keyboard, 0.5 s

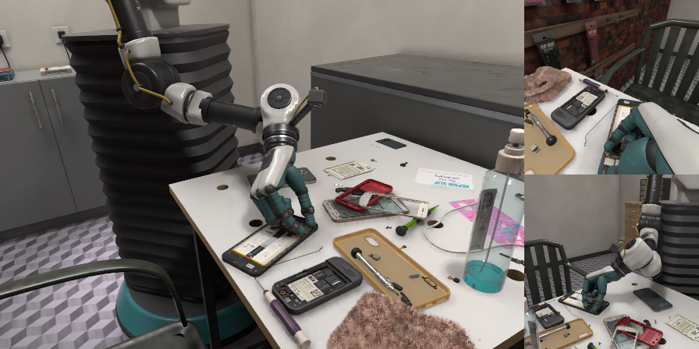R 46 332 518, 44 81 -38, -70 4 -71, 11, tips 11 23 125, 16 54 125, 6 43 74, -10 41 66, -22 39 59. Camera 353, -2 42 91, 100 5 0

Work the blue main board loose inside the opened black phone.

> a2 f6 w1 x2
